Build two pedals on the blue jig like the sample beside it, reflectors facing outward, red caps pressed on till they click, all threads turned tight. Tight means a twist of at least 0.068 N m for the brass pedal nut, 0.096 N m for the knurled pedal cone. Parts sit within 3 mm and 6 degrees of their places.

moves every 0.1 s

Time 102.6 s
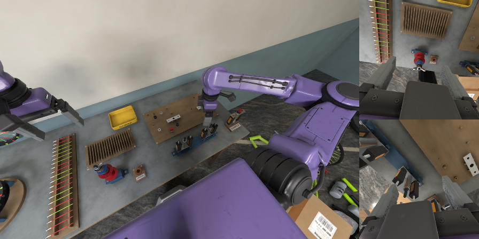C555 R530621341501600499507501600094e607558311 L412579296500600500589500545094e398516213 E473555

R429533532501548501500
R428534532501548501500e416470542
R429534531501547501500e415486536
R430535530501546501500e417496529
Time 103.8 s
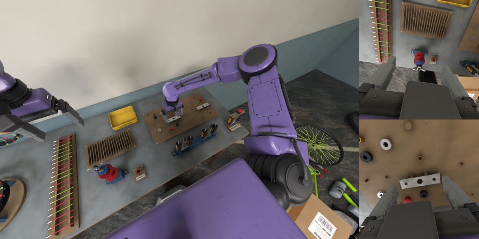C555 R492647358500600500588500547094e559549332 L412580296500600500589500545094e398516213 E473555

hold
hold
hold
R501505501
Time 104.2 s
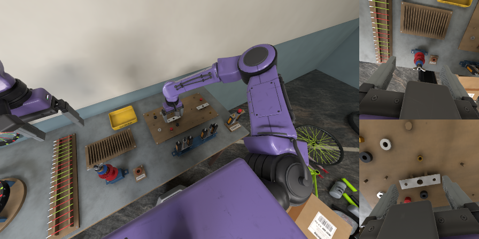C555 R492648358500600500588500547094e559549332 L412580296500600500589500545094e398516213 E473555

R501510501
R501513501
R501513501
hold
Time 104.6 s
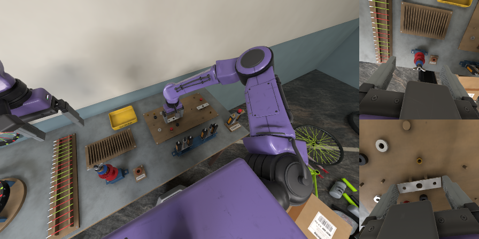C555 R492652359500600500588500547094e558550333 L412580296500600500589500545094e398516213 E473555

hold
R500501500
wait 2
R500500500500500500488
hold
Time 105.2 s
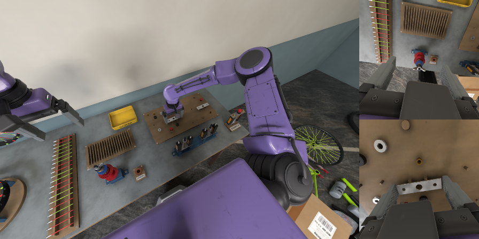C555 R492652359500600500588500547094e557551333 L412580296500600500589500545094e398516213 E473555

hold
hold
R500494498
R501483496e508493497
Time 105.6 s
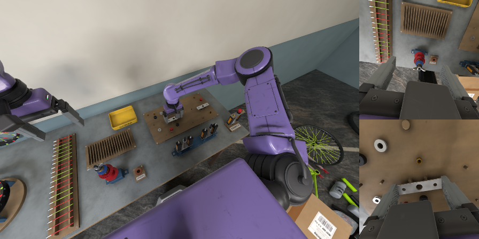C555 R493651359500600500588500547089e558551333 L412580296500600500589500545094e398516213 E473555

R504470486500500500490
R510459470
R515454454
R519455442e535466478
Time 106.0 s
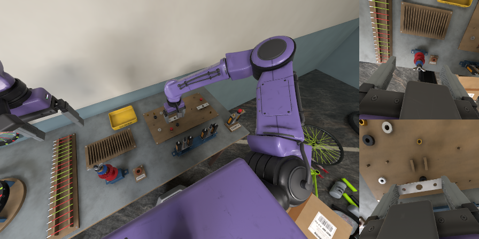C555 R495639349499600500588500547089e564543329 L412579296500600500589500545094e398516213 E473555

R521457435e536469476
R522459432e536472474
R522460432e534474472
R522461432e533477471
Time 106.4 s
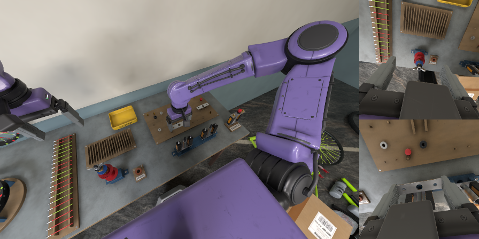C555 R502626328499600501588500548089e575533321 L412579296500600500589500545094e398516213 E473555

R521468438
R518480449
R513493464
R507503479
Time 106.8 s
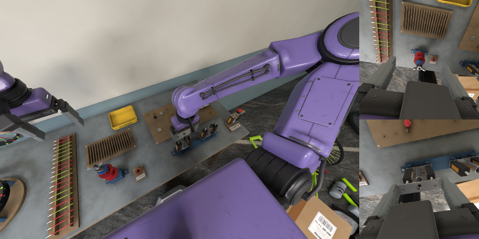C555 R507619314499600501588500548089e583528314 L412579296500600500589500545094e398516214 E473555

R503507490
hold
hold
hold
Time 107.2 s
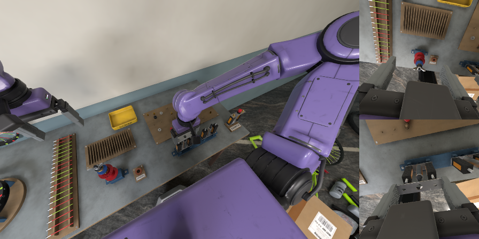C555 R508621311500600500588500548089e582528314 L412579296500600500589500545094e398516213 E473555

hold
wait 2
R500502501
R500504501
R500506501
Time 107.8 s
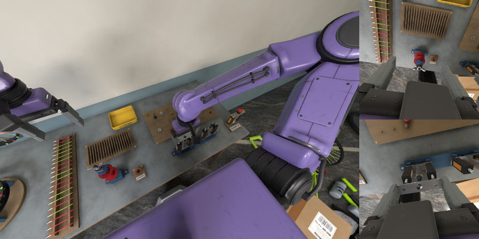C555 R508621311500600500588500548089e582528314 L412579296500600500589500545094e398516213 E473555

R500508501
hold
R500504500
hold
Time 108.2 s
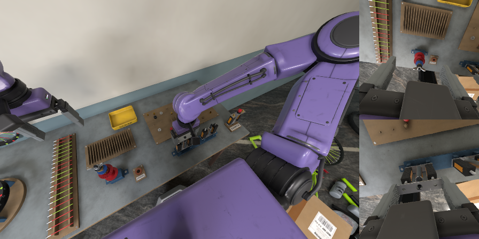C555 R508624311500600500588500547089e581528315 L412579296500600500589500545094e398516213 E473555

hold
hold
R500508500
R500516500e494507508
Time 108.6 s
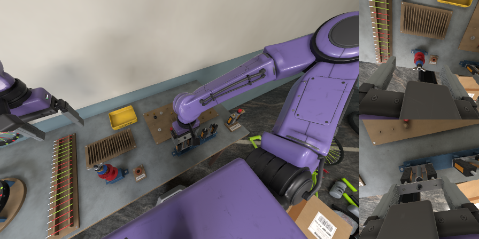C555 R508625312500600500588500548089e581529315 L412579296500600500589500545094e398516214 E473555

R500520500
R500518500
R500512500
hold
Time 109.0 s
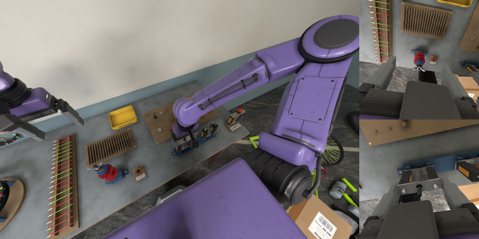C555 R508630311500600500588500548089e578530317 L412579296500600500589500545094e398516213 E473555

R500502499
hold
hold
R500500499500500500510
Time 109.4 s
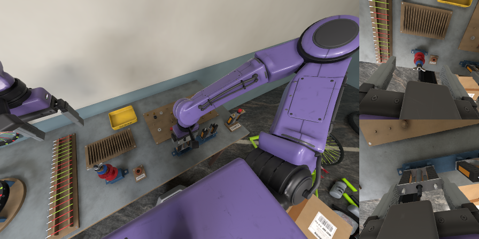C555 R507630311500600500588500547089e578530318 L412579296500600500589500545094e398516213 E473555

hold
R500500500
hold
R500498501
R500489500
